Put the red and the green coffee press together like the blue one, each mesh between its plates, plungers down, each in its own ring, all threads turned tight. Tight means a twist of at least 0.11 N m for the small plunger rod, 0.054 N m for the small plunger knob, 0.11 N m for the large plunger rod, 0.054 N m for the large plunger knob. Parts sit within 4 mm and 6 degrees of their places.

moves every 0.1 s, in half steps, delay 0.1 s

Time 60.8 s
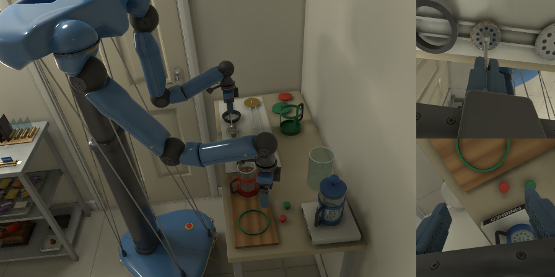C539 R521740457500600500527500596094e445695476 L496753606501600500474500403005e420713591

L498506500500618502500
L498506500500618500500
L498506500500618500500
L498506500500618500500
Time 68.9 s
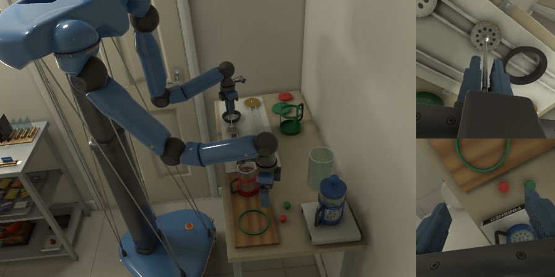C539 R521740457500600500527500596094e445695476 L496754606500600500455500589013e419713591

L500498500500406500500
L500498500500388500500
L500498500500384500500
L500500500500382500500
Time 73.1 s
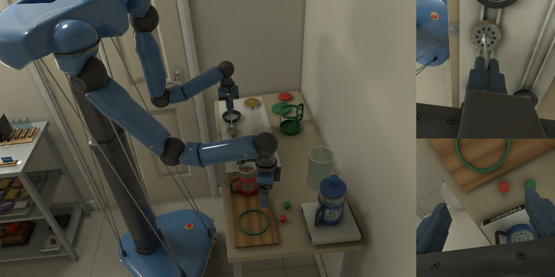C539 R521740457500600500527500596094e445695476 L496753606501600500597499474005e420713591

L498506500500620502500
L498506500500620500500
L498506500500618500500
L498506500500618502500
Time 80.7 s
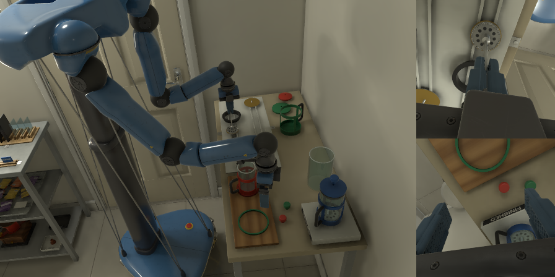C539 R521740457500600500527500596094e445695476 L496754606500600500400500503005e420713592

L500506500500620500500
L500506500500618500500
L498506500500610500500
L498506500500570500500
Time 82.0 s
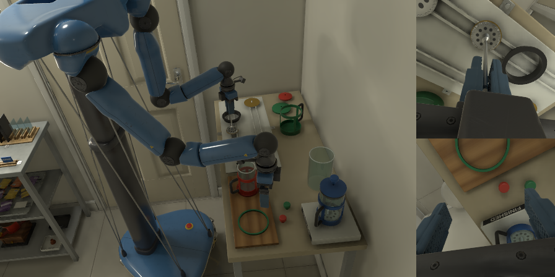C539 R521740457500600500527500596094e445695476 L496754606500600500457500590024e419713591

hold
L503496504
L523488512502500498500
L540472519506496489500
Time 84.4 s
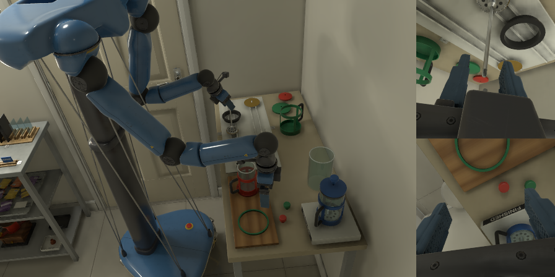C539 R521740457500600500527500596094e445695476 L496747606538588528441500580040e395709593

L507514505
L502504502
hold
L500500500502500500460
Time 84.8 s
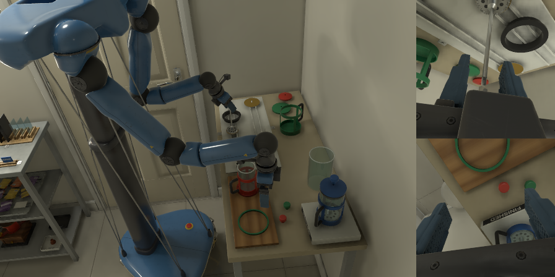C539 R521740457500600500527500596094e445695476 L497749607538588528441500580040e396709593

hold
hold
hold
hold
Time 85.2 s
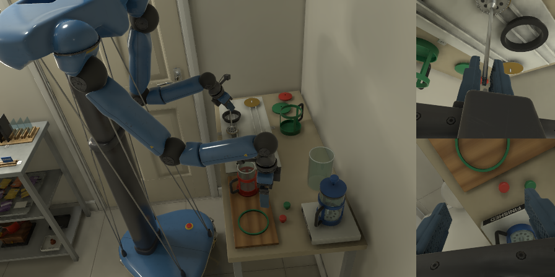C539 R521740457500600500527500596094e445695476 L497749607538588529441500580006e396709593

hold
L498496500
L498478500
L500460500
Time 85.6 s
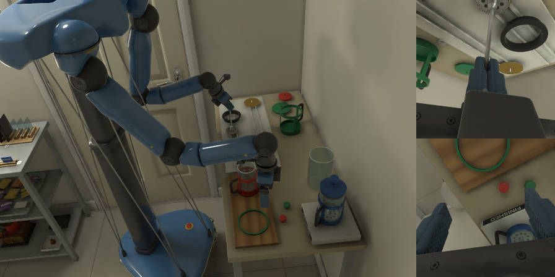C539 R521740457500600500527500596094e445695476 L497747607538588529441499580005e396709593

L500456500
L500462500
L500478500
L500492500
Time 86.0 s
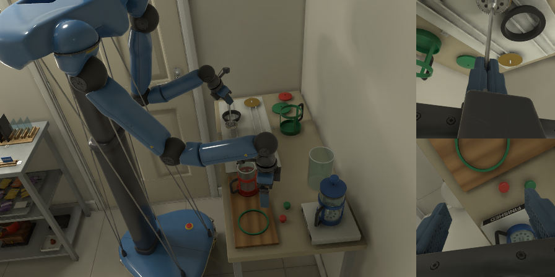C539 R521740457500600500527500596094e445695476 L497739607538588529441500580005e398709593

hold
hold
L504492467500508498500
L507484430500518500500
L509472407500526500500
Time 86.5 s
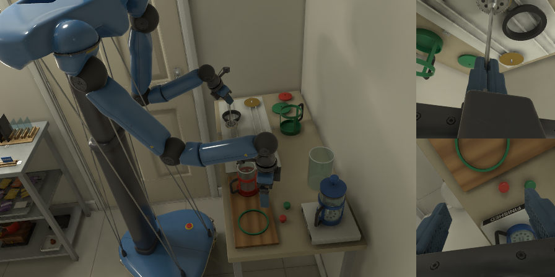C539 R521740457500600500527500596094e445695476 L498738602540588527444500583005e399710596

L513462394498530500500
L514456386498532500500
L514452386498532500500
L512448388500530500500
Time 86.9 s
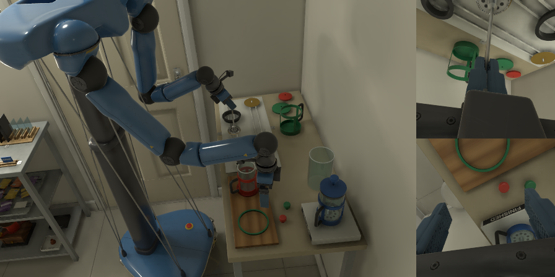C539 R521740457500600500527500596094e445695476 L501730578545588518464500593005e410712598

L512448388500530500500
L512450386498532500500
L512450386498532500500
L511454384500530500500
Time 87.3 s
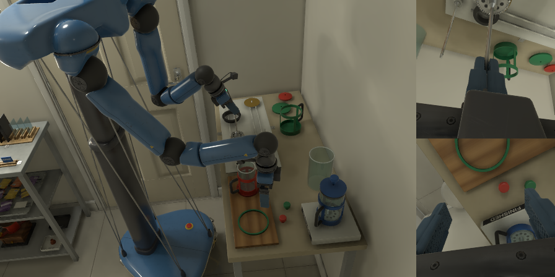C539 R521740457500600500527500596094e445695476 L503719554548588507487500599005e426713589

L511458382500532500500
L511468382498532500500
L511478382498532500500
L511492384500532498500
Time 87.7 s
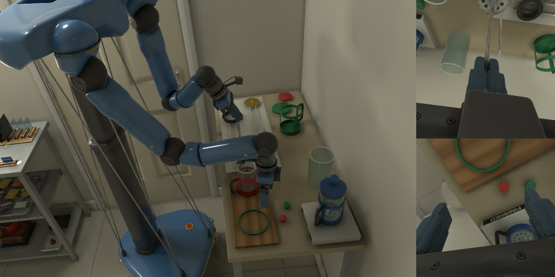C539 R521740457500600500527500596094e445695476 L506711528547588495510500599005e438710574

L509502395500528498500
L507510417498522500500
L506514442498518500500
L503510473
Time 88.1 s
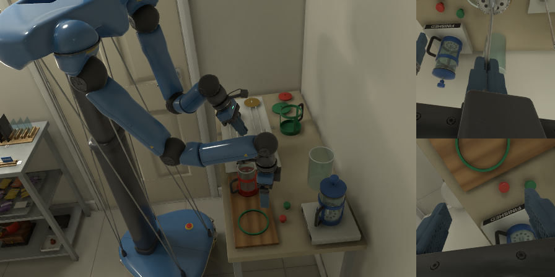C539 R521740457500600500527500596094e445695476 L508712507546588486529499596005e442707566

L499502494
hold
hold
hold
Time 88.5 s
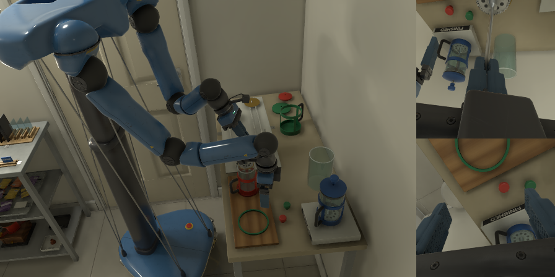C539 R521740457500600500527500596094e445695476 L508713505546588485531500595005e442707566

L492500503496500491500
L483502507495500483500
L477504510494500479500
L477502510492500479500
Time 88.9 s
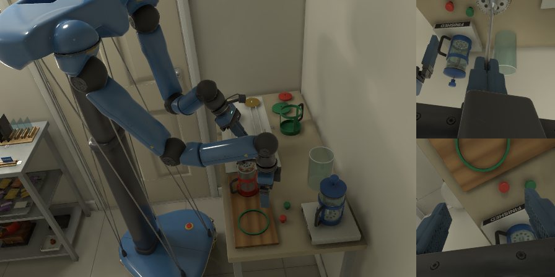C539 R521740457500600500527500596094e445695476 L506713506553583483531500595005e436709572

L477502508492500481500
L483504505495500485500
L491512504496500491500
L496516501
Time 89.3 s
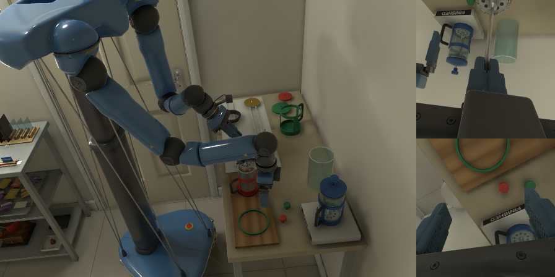C539 R521740457500600500527500596094e445695476 L502714507564574479531500595005e429712580

L492512501
L489504504
L491504504
L496508503
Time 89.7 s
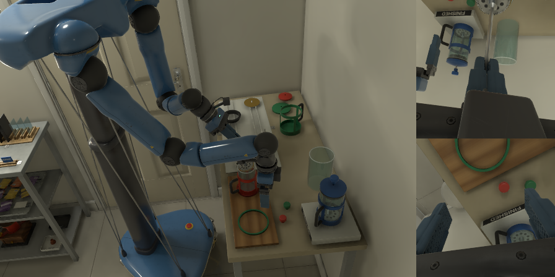C539 R521740457500600500527500596094e445695476 L500717508564574478531500595005e428712582

L504510499503500504500
L511508496504500509500
L523504492508500519500
L532502488509500525500
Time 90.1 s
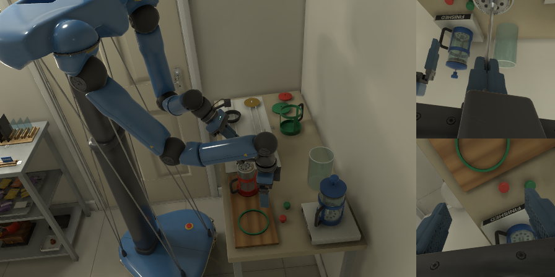C539 R521740457500600500527500596094e445695476 L502719507560577480532500595005e431711577

L528500489506500519500
L517500495504500513500
L510498498504500509500
L508496499503500508500
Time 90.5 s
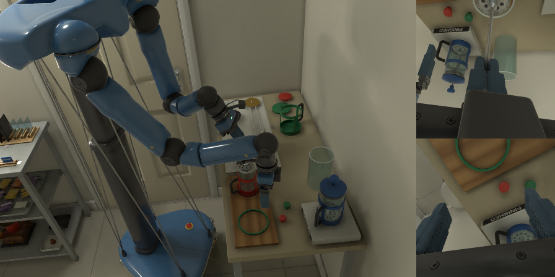C539 R521740457500600500527500596094e445695476 L508719505548586484532500595005e438709570

L506498499
L502500500500500502500
L500500500
hold
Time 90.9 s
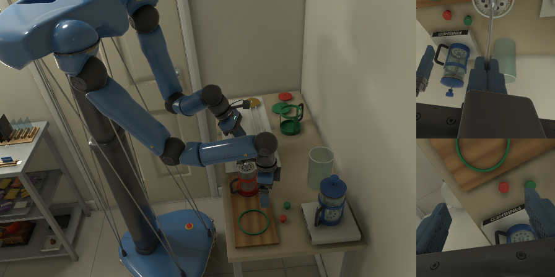C539 R521740457500600500527500596094e445695476 L509719505546588485532500595005e440708569

hold
L498526500
L498554500
L498566500
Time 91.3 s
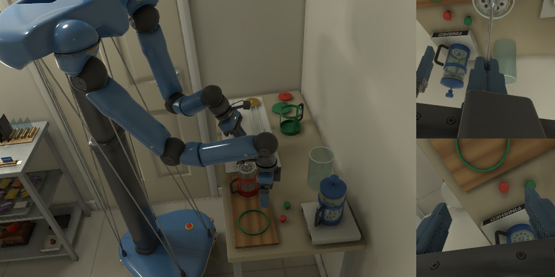C539 R521740457500600500527500596094e445695476 L509724505546588485532500595005e438709571

L498566502
L500566502
L500562500
L500550500
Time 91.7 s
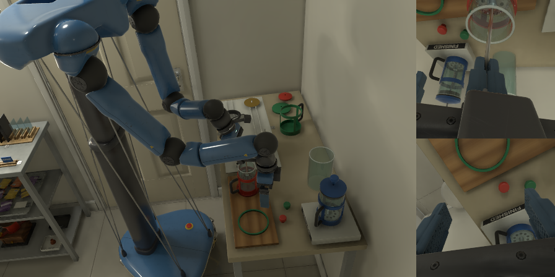C539 R521740457500600500527500596094e445695476 L509739505546588485532500595005e435710575

L498536500
L498522500
L498514500
L498508500
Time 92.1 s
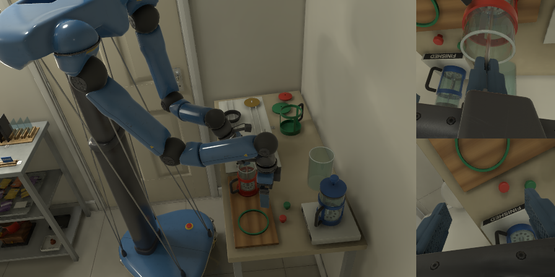C539 R521740457500600500527500596094e445695476 L509746505546588485532500595005e434710576

hold
hold
hold
L500502500500500500519
hold
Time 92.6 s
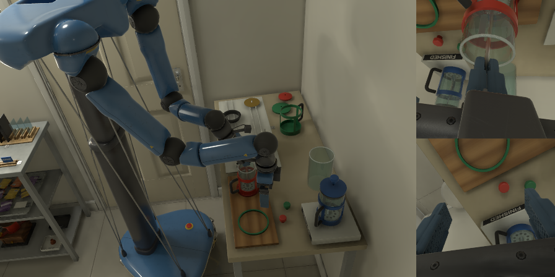C539 R521740457500600500527500596094e445695476 L508747505546587485531500595005e434711577

hold
hold
hold
hold
R483498497500502498500 L494484503
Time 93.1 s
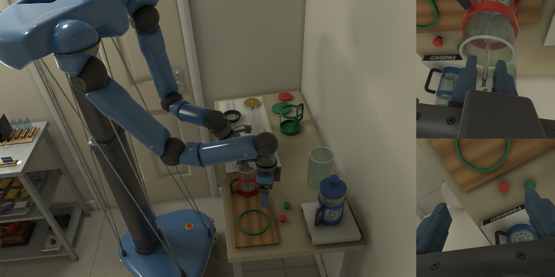C539 R521740457500600500527500596094e445695476 L508747505546588485531500595024e434711577

R458496491497506494500 L483462507
R430492486494510491500 L471448509
R410488484494514487500 L467444510
R397486482493516485500 L476458525499492504500
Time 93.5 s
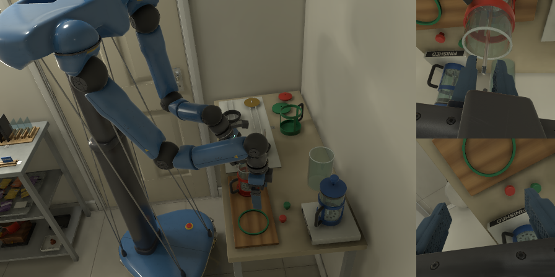C539 R510738455505600497532501595094e430704477 L505739506546587484532500595024e432711578

R397486480493514485500 L495486548494480513500
R397486480494514487500 L507514574489468520500
R399488482494516487500 L509534594488458523500
R403488483494514487500 L505546605488454523540
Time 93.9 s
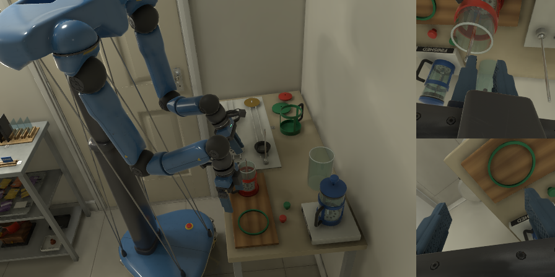C539 R487735450516598491543501590094e407711483 L503737519539591487513508599024e430712584

R407488482496512487500 L499548608490454522540
R420490486496512489500 L497550604492454522540
R441494488497510492500 L500554602494452523540
R466498492497506496500 L514558597496452523540
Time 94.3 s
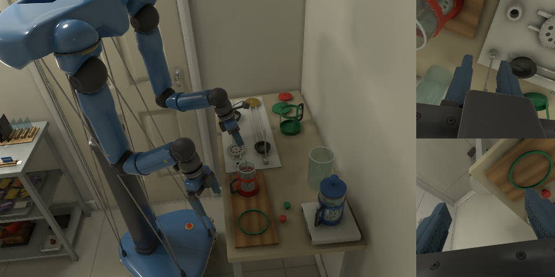C539 R468733447525596486552499586094e390713490 L503748542526596491476516596048e423713591

R489502496 L529560590498452521539
L547562581500452520500
R502502500 L567560565500452520500
L580552546501454518500
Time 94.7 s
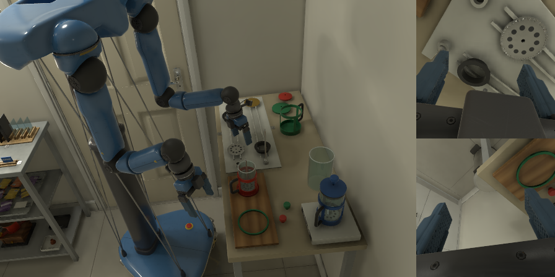C539 R466733446526595485553499585094e388713491 L511762562512599496440511579094e431712589

L585542529505458515500
L578530514504466511500
L560518503503476508500
L536510499503486504500
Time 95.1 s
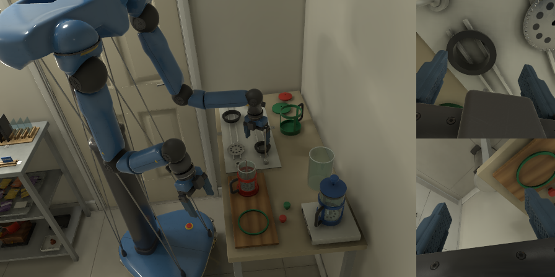C539 R466733446526595485553499585094e389712491 L528771568501600499419501559094e451708585

L514502499
L502498500
hold
hold
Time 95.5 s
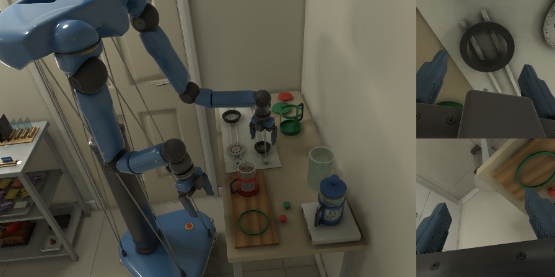C539 R466733446526595485553499585094e389712491 L531772568500600500417500555094e453707585

L495516493
L491530485500500500493
L492532487
L495526493
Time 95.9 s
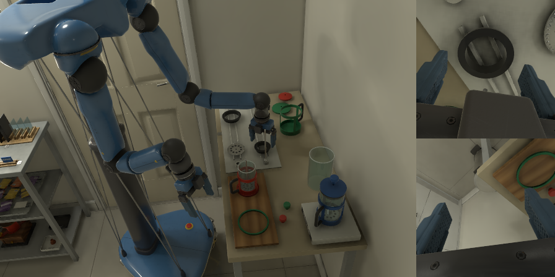C539 R466733446526595485553499585094e389713491 L530776566500600500417500555094e453707584

L497522496500500500497
L500518500
L500512502
L500504500
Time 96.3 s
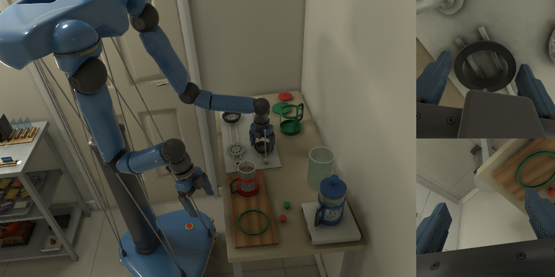C539 R466733446526595485553499585094e389712491 L529781565500600500417500555086e453707584

hold
L500498500500500500493
hold
L500500500500500500493
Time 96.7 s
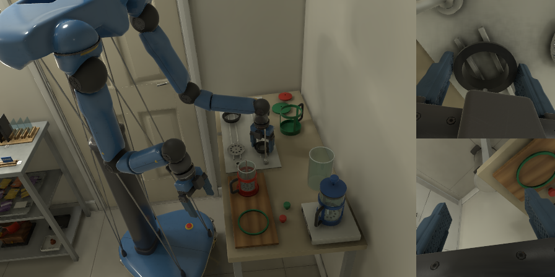C539 R466733446526595485553499585094e389713491 L529781565500600500417500555079e453707584

hold
L500500500500500500493
hold
L500496500500500500493
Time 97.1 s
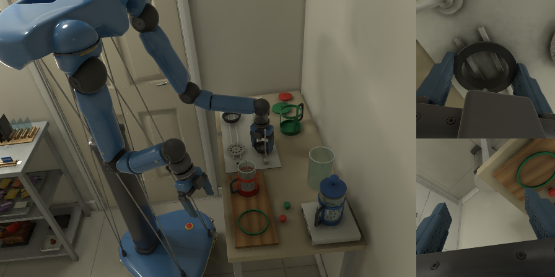C539 R466733446526595485553499585094e389712491 L529781565500600500417500555075e453707584

L498478500
L498460500
L500458500
L500464500
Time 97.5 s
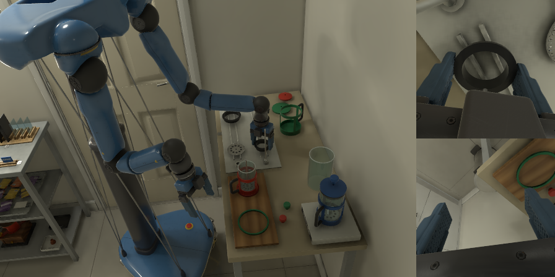C539 R466733446525595485553499585094e389713491 L529775565500600500417500555075e452707584

L500478500
hold
hold
hold
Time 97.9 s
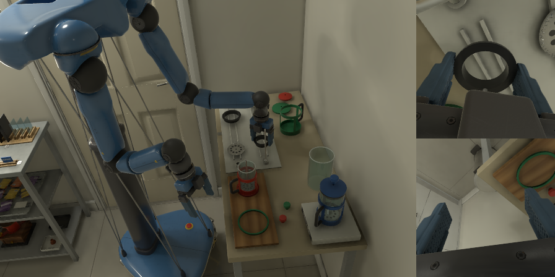C539 R466733446526595485553499585094e389713491 L529771565500600500417500555075e452707584

hold
L517470491500504500500
L535440479500508500500
L548420465500512500500
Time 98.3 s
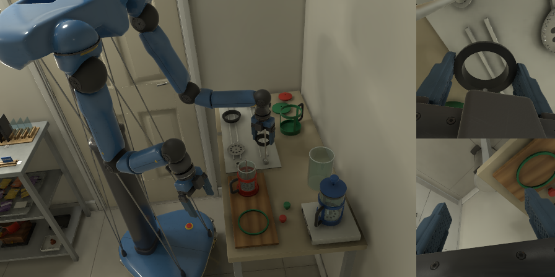C539 R465733446526595485553499585094e389712491 L533765563500600500418500558075e456706583

L550410452500514500500
L546408439500514500500
L538412428500514500500
L525420414500516500500
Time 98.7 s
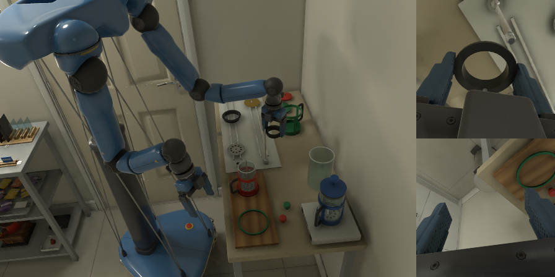C539 R466733446525595485553499585094e389713491 L543745550500600500425500566075e468698576

L511430402500518500500
L493444396500518500500
L476458391500518500500
L458472392500518500500
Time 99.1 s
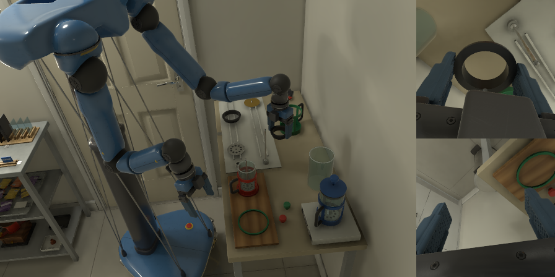C539 R466733446525595485553500585094e389713491 L543733527500600501435500576075e474691564

L441486399498518500500
L421498413498518500500
L406508432500518500500
L399516458500518500500
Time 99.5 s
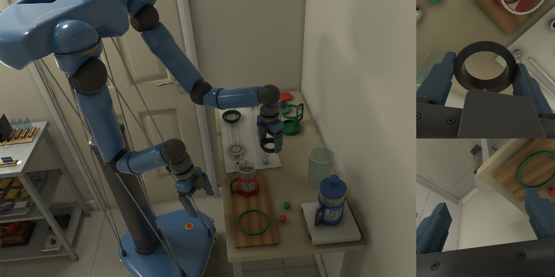C539 R466733446525595485553499585094e389713491 L526732507501600501446500584075e466693556

L399520480500516500500
L418518499500512500500
L443512508500508502500
L471506507
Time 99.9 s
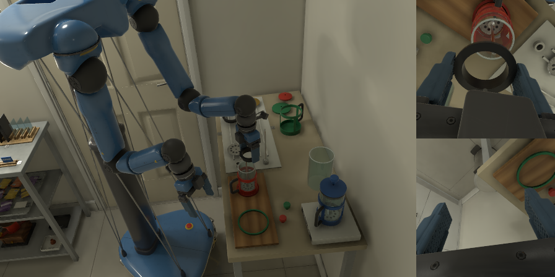C539 R465733446526595485553499585094e389713491 L509735505501600501454500589075e456699558

hold
hold
hold
hold
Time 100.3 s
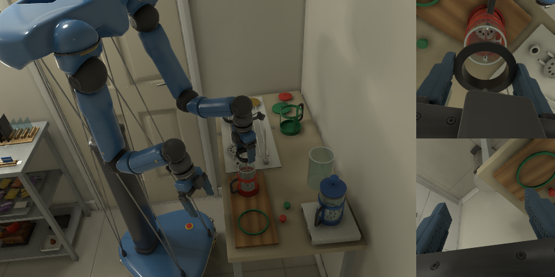C539 R466733446525595485553499585094e389713491 L507736506500600501455499589075e454701560

hold
L498522500495502505500
L498544500492502512500
L500546500494500513500
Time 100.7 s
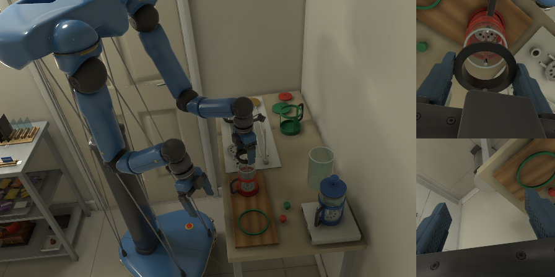C539 R465733446526595485553499585094e389713491 L507740506496600498456500590075e454701561

L502538500494500511500
L500530500
L498522500
L500512502
